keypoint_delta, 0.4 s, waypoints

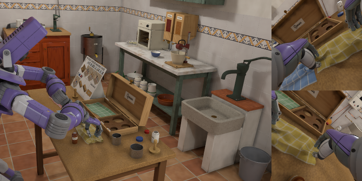R -187 834 1427, 2 100 1, 86 -2 51, 19, tips 15 30 124, 21 64 125, 4 64 125, -12 65 122. L -291 836 1576, 8 100 4, -86 9 -51, 23, tips 15 -28 124, 21 -65 125, 4 -66 125, -12 -66 122. Base. Camera 877, 3 35 93, 100 -8 0

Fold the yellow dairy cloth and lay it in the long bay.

R495508495499500501492501496t500500500i500500500m500500500r500500500 L490509496501499502493501498t500500500i500500500m500500500r500500500
